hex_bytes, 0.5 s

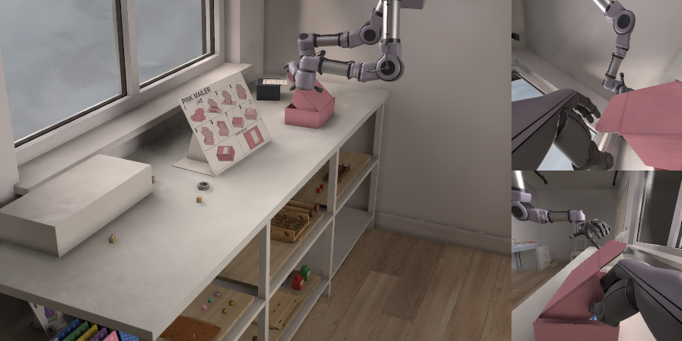R 258 904 2961, 32 76 -56, -60 -29 -74, 0, tips 16 41 123, 21 53 125, 5 54 124, -11 48 121, -29 50 109. L 163 810 2748, -34 65 68, -17 67 -72, 61, tips 15 -9 125, 24 -84 126, 5 -85 125, -14 -85 122, -36 -86 110. Base. Camera 1793, 0 41 91, 100 -1 0

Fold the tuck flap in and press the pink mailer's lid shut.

800800800800800800FFF8008008008008008008008008008008008008008008008A07659578AE75F8422CF7FE86180181379780180079A8007ED7978017F77AF7E4800800800
